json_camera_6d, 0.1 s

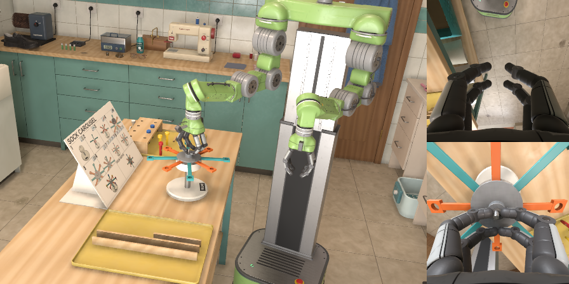R -86 40 1731, -7 90 43, -77 -32 55, 10, tips 19 -14 131, 18 12 131, -18 7 130, -18 -8 130. L 307 105 1602, -6 90 43, 94 19 -27, 22, tips 18 19 147, 18 -19 147, -18 -19 146, -18 19 146. Base. Camera 1809, 7 -90 -43
{"right": {"position": [-0.086, 0.040, 1.731], "rotation": [-0.630, 0.294, -0.719, -0.774, -0.315, 0.550], "gripper": 0.010, "thumb": [0.019, -0.014, 0.131], "index": [0.018, 0.012, 0.131], "middle": [-0.018, 0.007, 0.130], "ring": [-0.018, -0.008, 0.130]}, "left": {"position": [0.307, 0.105, 1.602], "rotation": [0.322, -0.391, 0.862, 0.945, 0.193, -0.266], "gripper": 0.022, "thumb": [0.018, 0.019, 0.147], "index": [0.018, -0.019, 0.147], "middle": [-0.018, -0.019, 0.146], "ring": [-0.018, 0.019, 0.146]}, "base": [0.000, 0.000, 0.000]}

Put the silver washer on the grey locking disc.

{"right": {"position": [-0.086, 0.040, 1.731], "rotation": [-0.630, 0.294, -0.718, -0.773, -0.315, 0.550], "gripper": 0.015, "thumb": [0.019, -0.017, 0.131], "index": [0.018, 0.015, 0.131], "middle": [-0.018, 0.010, 0.130], "ring": [-0.018, -0.010, 0.130]}, "left": {"position": [0.307, 0.105, 1.602], "rotation": [0.322, -0.391, 0.862, 0.945, 0.193, -0.266], "gripper": 0.022, "thumb": [0.018, 0.019, 0.147], "index": [0.018, -0.019, 0.147], "middle": [-0.018, -0.019, 0.146], "ring": [-0.018, 0.019, 0.146]}, "base": [0.000, 0.000, 0.000]}
